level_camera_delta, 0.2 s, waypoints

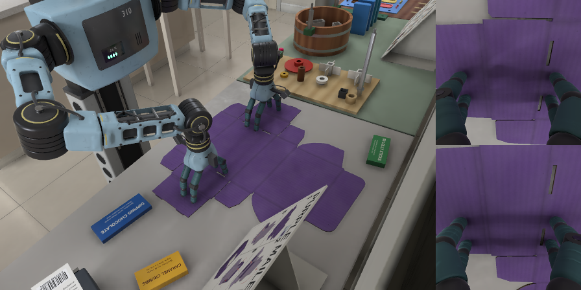R -92 671 593, 0 100 0, 65 0 76, 112, tips 19 -64 131, 19 64 131, -19 64 131, -19 -64 131. L 95 671 867, 0 100 0, -66 0 -76, 112, tips 18 64 131, 19 -65 131, -19 -65 131, -19 64 131. Base. Camera 1486, -6 67 74, 100 8 0

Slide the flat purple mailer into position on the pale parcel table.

R512504468500495500499t500500500i500499500m500500500r500500500 L500504477500495500499t500500500i500501500m500501500r500500500 B500500500
